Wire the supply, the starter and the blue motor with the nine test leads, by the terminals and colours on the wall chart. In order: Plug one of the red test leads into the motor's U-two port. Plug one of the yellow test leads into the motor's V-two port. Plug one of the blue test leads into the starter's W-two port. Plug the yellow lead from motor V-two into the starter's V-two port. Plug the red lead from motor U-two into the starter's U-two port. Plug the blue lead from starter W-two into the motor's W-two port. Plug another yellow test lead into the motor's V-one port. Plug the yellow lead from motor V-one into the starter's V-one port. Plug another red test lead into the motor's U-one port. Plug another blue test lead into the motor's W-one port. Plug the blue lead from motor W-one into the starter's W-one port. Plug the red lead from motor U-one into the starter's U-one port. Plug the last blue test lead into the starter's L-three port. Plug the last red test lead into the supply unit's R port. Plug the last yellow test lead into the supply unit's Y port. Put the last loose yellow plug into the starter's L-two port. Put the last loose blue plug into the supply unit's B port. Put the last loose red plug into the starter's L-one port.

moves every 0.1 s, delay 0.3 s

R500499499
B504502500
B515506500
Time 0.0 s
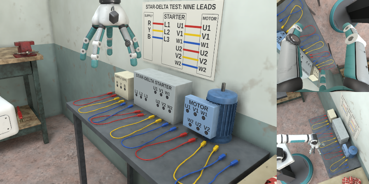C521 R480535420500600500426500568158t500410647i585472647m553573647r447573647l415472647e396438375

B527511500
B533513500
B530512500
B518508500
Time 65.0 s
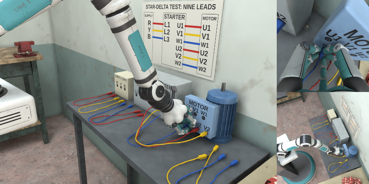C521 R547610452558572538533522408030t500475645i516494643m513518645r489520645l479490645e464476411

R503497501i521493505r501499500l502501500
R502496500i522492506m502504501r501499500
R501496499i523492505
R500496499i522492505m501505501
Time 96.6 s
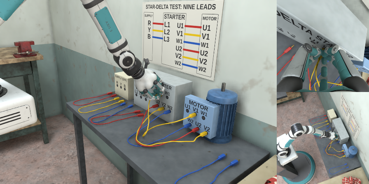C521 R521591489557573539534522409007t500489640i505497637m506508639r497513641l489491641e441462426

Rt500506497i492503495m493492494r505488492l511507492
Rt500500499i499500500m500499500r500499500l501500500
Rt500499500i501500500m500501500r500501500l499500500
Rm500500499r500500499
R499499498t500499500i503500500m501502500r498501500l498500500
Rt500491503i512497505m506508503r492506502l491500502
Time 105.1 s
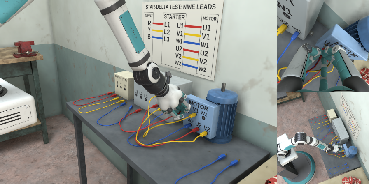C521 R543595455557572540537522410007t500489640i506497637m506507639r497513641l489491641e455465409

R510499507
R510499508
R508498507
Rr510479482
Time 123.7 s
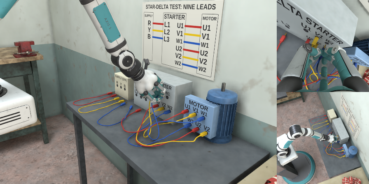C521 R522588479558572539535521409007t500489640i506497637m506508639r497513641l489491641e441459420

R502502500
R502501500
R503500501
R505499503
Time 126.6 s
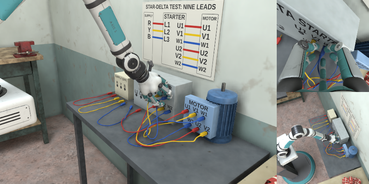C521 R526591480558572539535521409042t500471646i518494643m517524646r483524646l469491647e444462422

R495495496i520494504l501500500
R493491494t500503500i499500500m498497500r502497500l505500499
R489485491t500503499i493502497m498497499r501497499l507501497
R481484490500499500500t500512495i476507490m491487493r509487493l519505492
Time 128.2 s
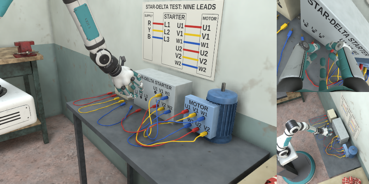C521 R496591499553572545545521413037t500473646i525491647m516521647r484521646l474492647e431458430

R503525508
R503514503
R501505500
hold
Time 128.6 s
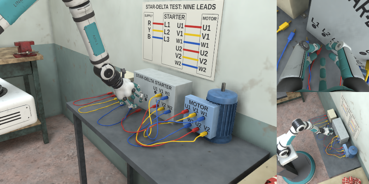C521 R496607509550572547549521416037t500473646i525491647m516522647r484521646l474492647e437471441

hold
hold
hold
hold
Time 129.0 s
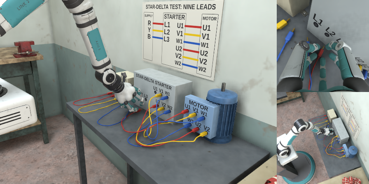C521 R497611510550572548550521416037t500473646i525491647m516522647r484521646l474492647e439475443

R501499498
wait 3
R503505499
R505511500
R505513501
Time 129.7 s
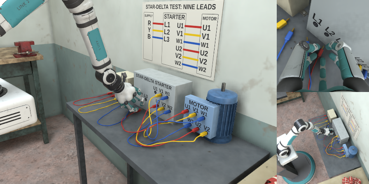C521 R497611509550572548550521416037t500473646i525491647m516522647r484521646l474492647e439475443

R503510501t500501500i498501500m499498500r501499500l502501500
R502505500i498501499m499498499
R502503500t500506498i490504496m494492496r505493497l508503497
R502503500t500515493i479507488m487482488r512483489l519507489
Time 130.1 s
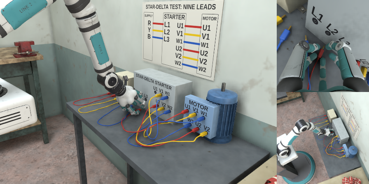C521 R499616510550572548550521416037t500473646i525491647m516522647r485521646l475492646e441478445

R502503500t500517491i477508486m485480486r514480486l522509486
R501502499t500519489i475508483m484479483r515477482l525511482
Rt500512493i484506489m490486489r510479485l519512486
R500500499t500513493i484506489m489485488r510479484l521513484
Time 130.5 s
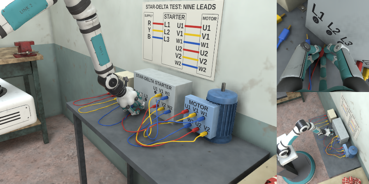C521 R499617510550572548550521416015t500483642i512496641m508510641r493515642l486492642e441479445

R500500499t500514491i483507487m487483485r511477481l523514481
Rt500515490i482507486m487482484r512476481
R500497498t500515490m486482483l524515480
R498490496
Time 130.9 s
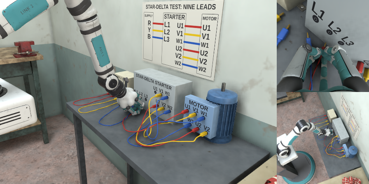C521 R499618510550572548550521416007t500488641i506497638m506507639r497513641l489491641e442480446

R495480493i482507485r512476480
R495471488500501500500t500516490
R497466482500503500500m485481482r512475479l524515479
R501463476500505500500
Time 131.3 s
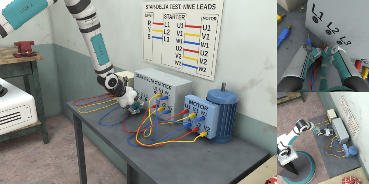C521 R498614509550572548550521416006t500488641i505497638m506507640r497513642l489491642e440476444

R505463473500506500500
R510463473500507500500
R514466475500507500500t500516489
R518474482500506501500
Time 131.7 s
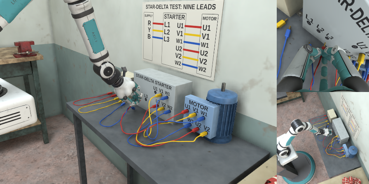C521 R498601501553572545545521414006t500489642i505497638m506507640r497513642l489492642e436467437

R521483491500505500500
R520494500
R515502505500502500500
R509503504
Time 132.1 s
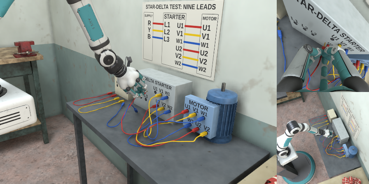C521 R504588493556572541537522410006t500489642i505497638m506507640r498513642l489492642e432457427

hold
hold
hold
hold
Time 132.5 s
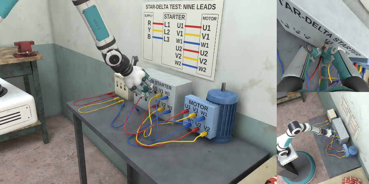C521 R510589494557572539535522409006t500489642i505497638m506507640r498513642l489492642e435459428

hold
hold
hold
hold
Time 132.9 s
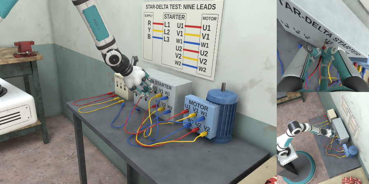C521 R510588494557572539535522409006t500489642i505497638m506507640r498513642l489492642e435459428

R500499499499503501500
R500499499499507501500
R500499500499508501500r511475479
R499499499498508502500
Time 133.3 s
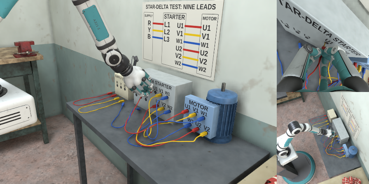C521 R510589494557572539534522409006t500489642i505497638m506507640r498513642l489492642e435459428

R501501499
R502503499
R503504499
R503503499
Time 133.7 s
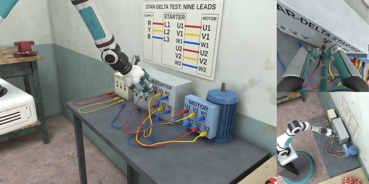C521 R510589494559574530523520405006t500489642i505497638m506507640r498513642l489492642e433459429

R503501499
R503499500
R503499501
R504499502
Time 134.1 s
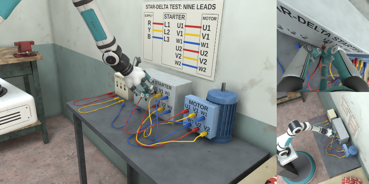C521 R511590494559575530523520405006t500489642i505497638m506507640r498513642l489492642e435461431

hold
hold
hold
hold
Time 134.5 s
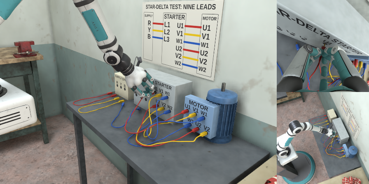C521 R512590495559575530523520405006t500489642i505497638m506507640r497513642l489492642e435461431

hold
hold
R504499502
R508499504l525514478
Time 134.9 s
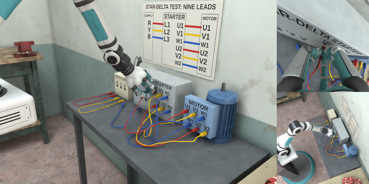C521 R512590495559575530523520405006t500489642i505497638m506507640r497513642l489492642e435461431

R509500505
R509499505
R508499504
Rt500515489i482507485
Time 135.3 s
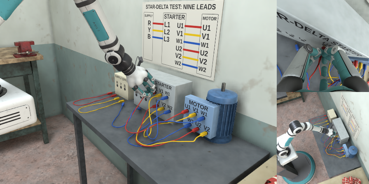C521 R514590496559575530523520405006t500489642i505497638m506507640r497513642l489492642e436462431

R502499499
R498499497
R497499496
hold
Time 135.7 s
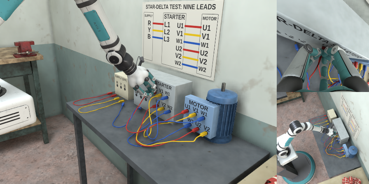C521 R514590497559575530523520405006t500489641i505497638m506507640r497513642l489492642e436463432

hold
hold
Rt500512492i486506489m489485487r510481485l520511485
Rt500504498i495502497m496495497r503493496l507504496
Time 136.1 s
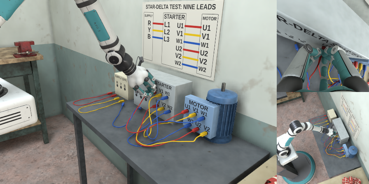C521 R514590497560574530523520405006t500489642i505497638m506507640r497513642l489492642e436462431

Rt500499500i501500500m500500501r499500500l499500500
Rm500501500
Rt500498500i503499501m502502500r498502501l498500500
Ri503499501m502501500r497503501l498500500
Rt500496501i507498502m504504501r495505502l495500501
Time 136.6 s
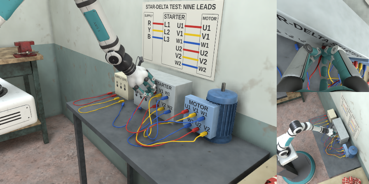C521 R514590496560574530523520405008t500487643i506496639m506508641r497513642l489491643e436462431

Rt500490502i514496504m507509503r491507502l490499502
Rt500488502i516496505m508512503r490508502l488499502
Rt500489502i514496504m507511503r491507502l489499502
Ri511497504m505507502
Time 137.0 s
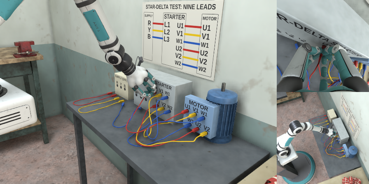C521 R514590496560574530523520405015t500484643i510496640m508511642r494516643l485491643e436462431

Rt500497501i512497504r497502501l496500501
Rt500498501i513497504m502502501r498501501
R501499499i514496504m501503501
R500498498i514495504
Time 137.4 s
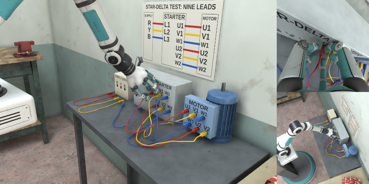C521 R513590496559575530523520405040t500471646i521493644m516522645r484524646l473490646e436462431

R498498496i515495504m501503501
R497498495
R495497494i511496502m500503501
R493495493t500502500i501499501m499501501r501499500l501501500
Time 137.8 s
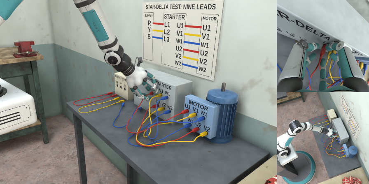C521 R513590496560574530523520405044t500470647i525493645m518523646r482524646l472490646e435462431

R489489491t500504500i493502499m497497500r502497500l503501500
R485484489500499500500
R477485492501494500500t500502500i491503498r501498500
R471492498501488499500t500504499i492502497m497494498r503495498l505502499
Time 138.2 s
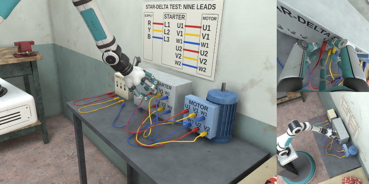C521 R511590494560574530523520405045t500470647i537488648m518526647r482524646l472490646e434460430

R472498510501484499500t500499500i496501499m500499500r500499500l500501500
R477503521501483499500t500499500r500501500
R488511524501484500500r499502501
R497518522501485500500l499499501
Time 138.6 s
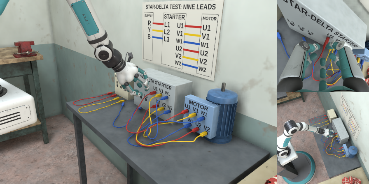C521 R501584491557574536532520407037t500474646i527491646m515522646r484521646l475492646e428454425

R505523518502485500500
R509526516502484499500
R511529514502484499500
R511532514502485499500
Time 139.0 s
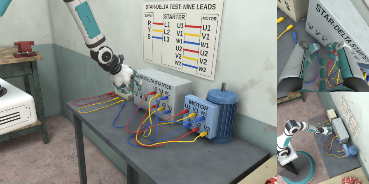C521 R495589501548573549553521418037t500473646i525492646m516521647r484522646l475492646e430457428

R509531512501488500500
R506525508500493500500
R503516504
R501507501
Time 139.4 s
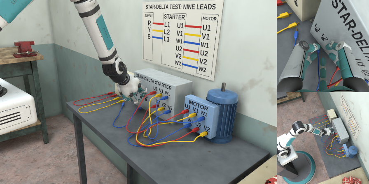C521 R499602509536571560570522432038t500473646i525492646m516521647r484522647l474491647e441468434

hold
hold
R500494498501499500500
R500491497501497500500
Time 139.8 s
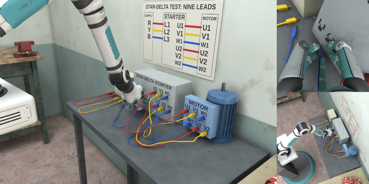C521 R500610512532571562574521437038t500473646i525492646m516521647r484522647l474491647e446475438

R500493497
R501499498500498500500
R501504500
R501506501
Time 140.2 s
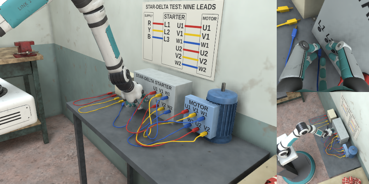C521 R500608511531571564576522438038t500473646i525492646m516521647r484522647l474491647e446474437

R500504500
hold
hold
R503505500501499500500
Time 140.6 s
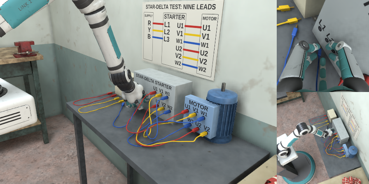C521 R501609512530571564577522440038t500473646i525492646m516521647r484522647l474491647e447475437

R505511502500498500500
R504513502
R502509502500499500500t500501500i499500500m500499500r501499500l502501500
R502506502l502501499
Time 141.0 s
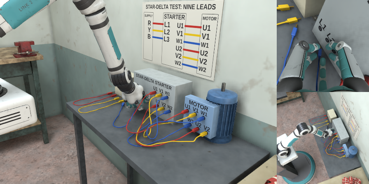C521 R501610512530570564577522440038t500473646i525492646m516521647r484522647l474491647e448477437

R502503502t500507498i492503497m496494497r506492496l510504496
Rt500515493i481507490m490485490r513482489l521507488
R501501501t500517491i478509487m488482488r514480486l523508486
R500501499t500519488i475509482m486479483r515478482l526509481
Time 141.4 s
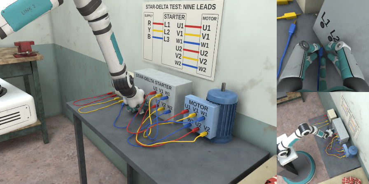C521 R502615512529571564578522441034t500473646i523491646m512519645r485521647l476492647e450481439

R500500499t500512493i484506489m489485489r509482487l522510485
R500500499t500511493i484507488m488485487r510481486l523511483
Rt500513492i481508485m487484484r511480483l525512480
Ri480508485m486483484r512479482l526512479
